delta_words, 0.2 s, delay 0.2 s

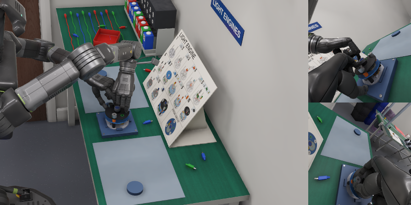R -16 1164 1488, 0 100 0, -13 0 -99, 5, tips 16 32 124, 16 59 125, 7 44 71, -10 40 63, -21 39 56. L -81 1185 1522, 45 84 -30, -70 54 47, 29, tips 15 -16 124, 15 -77 126, 6 -44 74, -10 -40 66, -21 -39 60. Base. Camera 1246, 5 60 79, 100 -8 0

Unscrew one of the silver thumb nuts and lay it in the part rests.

R right 1 away 1 ccw 45 close 5t500511497i502489496m500500496r500500496l500501497 L down 3 tipleft 1 close 3t500500500i500505499m500500501r500501500l500499500 B500500500
